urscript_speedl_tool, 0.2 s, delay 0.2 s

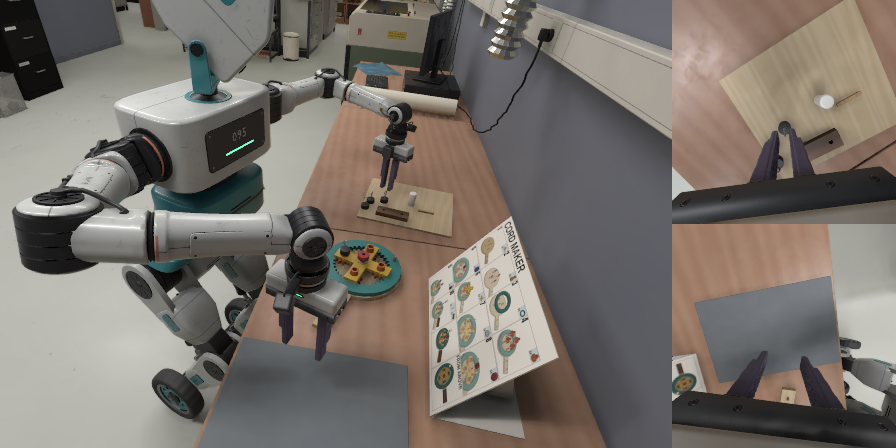R -14 589 430, 0 100 0, -89 0 46, 60. L 231 653 1150, 0 100 0, 79 0 -61, 18. Base. Camera 730, 5 59 81, 100 -8 0

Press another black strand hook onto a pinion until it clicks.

speedl(in_tool([0.000, 0.000, 0.000, 0.00, 0.00, 0.00]), a=5) # right
rq_move(136) # right
speedl(in_tool([-0.002, 0.002, 0.061, 0.00, 0.00, 0.00]), a=5) # left
rq_move(219) # left
set_base([0.000, 0.000, 0.00])
